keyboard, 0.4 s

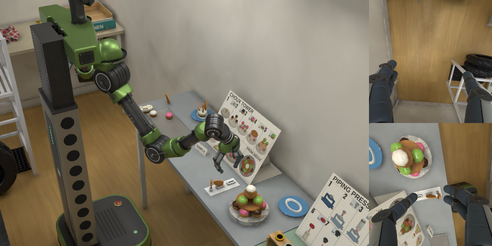R 172 1231 1521, -1 100 0, -94 -1 -34, 51, tips 0 -35 145, 12 34 146, -12 33 146. L -699 1387 2668, 0 100 0, -88 0 -48, 126, tips 0 75 145, 12 -74 147, -12 -74 147. Base. Camera 1444, 0 55 83, 100 1 0

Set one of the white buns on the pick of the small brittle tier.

esc
